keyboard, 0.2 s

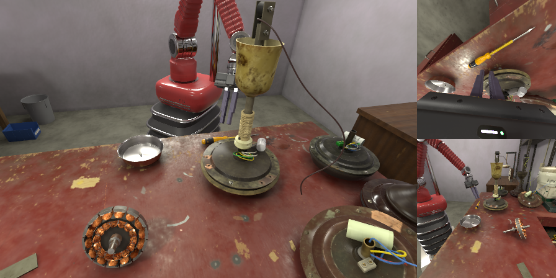R 79 385 684, -16 86 -49, 91 -6 -41, 15. Camera 479, 2 57 82, 100 -4 0

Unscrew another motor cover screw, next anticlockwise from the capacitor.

> a6 r1 s16 k4 q6 j2
